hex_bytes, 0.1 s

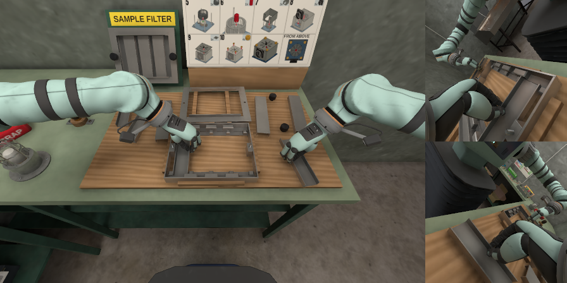R 214 399 248, 0 100 0, -96 0 -29, 0, tips 13 34 104, 17 44 105, 4 43 106. L -64 389 276, 5 100 8, -98 4 18, 0, tips 13 -34 104, 17 -45 105, 4 -42 106. Base. Head 0 40. Camera 424, 0 79 61, 100 0 0

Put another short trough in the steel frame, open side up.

800800800800800800FFF8008008008008008008008008007EE80081480A82D800FFF800800800800800800800800800800800800800800
